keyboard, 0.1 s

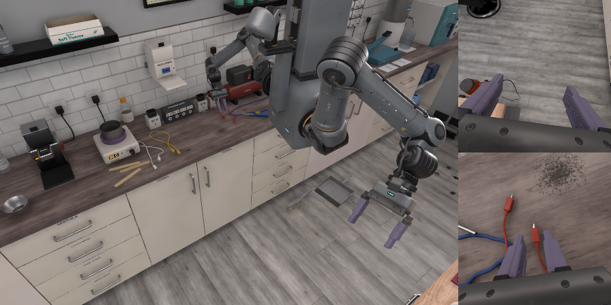R -58 993 1562, 21 86 -46, -91 0 -42, 29. L 355 660 449, -50 74 -46, -55 14 82, 94. Base. Camera 1047, -1 65 76, 100 2 0

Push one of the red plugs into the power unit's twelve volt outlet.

R> f3
